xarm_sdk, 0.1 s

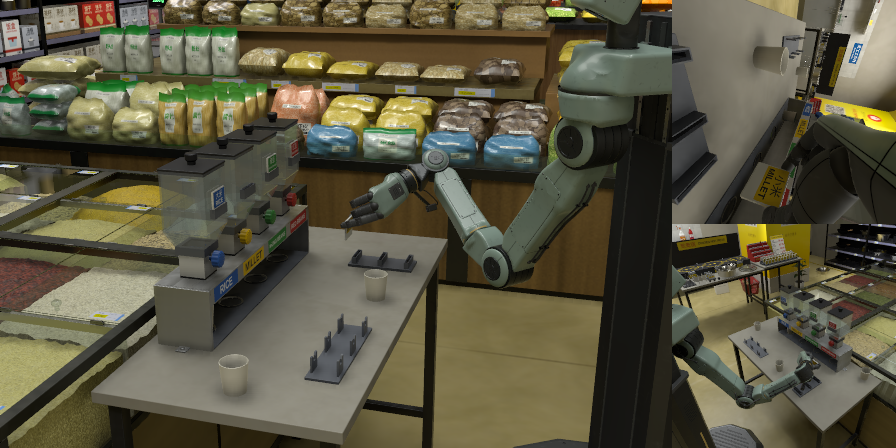R 439 -495 847, 73 -49 -48, 55 83 0, 30, tips 20 21 148, 19 89 150, 8 52 79, -13 49 71. Base. Camera 1031 1436 1512, -26 -91 -32, -96 28 -1
arm.set_servo_cartesian([439.0, -494.9, 847.0, -179.9, 61.2, 146.5])
arm.set_gripper_position(223)
arm.move_thumb(19.6, 21.4, 148.3)
arm.move_index(19.2, 89.2, 149.8)
arm.move_middle(8.3, 52.2, 79.3)
arm.move_ring(-13.2, 49.3, 71.4)
base.move(0.0, 0.0, 0.0)

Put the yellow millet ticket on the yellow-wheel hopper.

arm.set_servo_cartesian([474.6, -471.8, 881.4, -180.4, 62.7, 146.1])
arm.set_gripper_position(112)
arm.move_thumb(20.5, 34.0, 146.4)
arm.move_index(20.8, 76.3, 147.9)
arm.move_middle(8.3, 52.7, 76.9)
arm.move_ring(-13.2, 50.1, 68.9)
